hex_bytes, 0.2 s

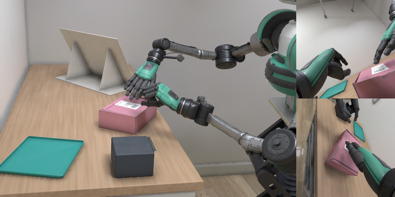R 10 462 1428, -12 99 8, -45 2 -89, 29, tips 56 104 74, 26 143 97, 5 152 104, -18 145 97, -40 123 85. L 0 407 1219, -85 42 34, 42 90 -5, 5, tips 15 -32 124, 15 -61 125, 6 -43 74, -10 -40 66, -21 -39 59. Base. Camera 1403, 1 31 95, 100 -5 0

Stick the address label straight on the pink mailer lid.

80680189C800800800AF380080080080080080080C7FA807800800800800800800800800800800800800F0F800800800800800800800800800800800800800800800800800800
